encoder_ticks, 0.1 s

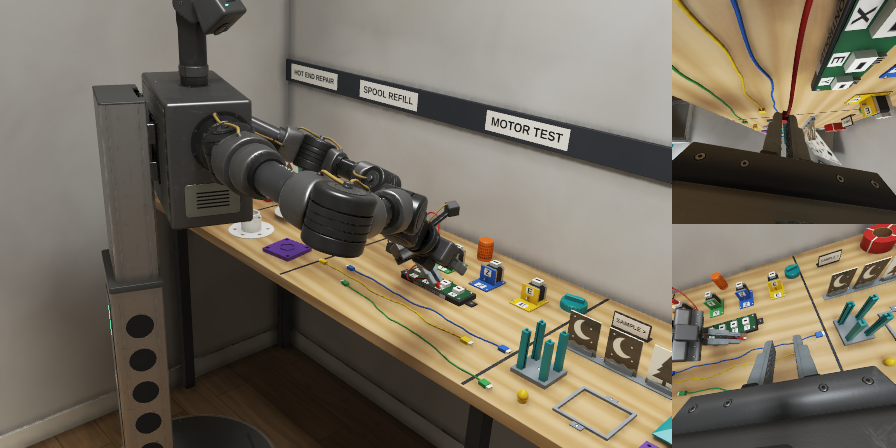R joints 104 84 -120 129 -28 -27 -78, 508 -406 996, 74 20 -64, 26 -96 0, 26. L joints 64 -8 -82 63 -36 -17 49, 565 -244 876, 26 -71 -66, 96 12 24, 8. Torso joints 751. Base. Camera -230 -1497 1615, 36 85 -38, 93 -38 3
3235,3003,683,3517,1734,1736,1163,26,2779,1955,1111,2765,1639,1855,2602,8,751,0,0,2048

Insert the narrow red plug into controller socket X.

3235,3002,683,3517,1734,1736,1163,26,2814,1983,1065,2793,1650,1898,2489,0,751,0,0,2048
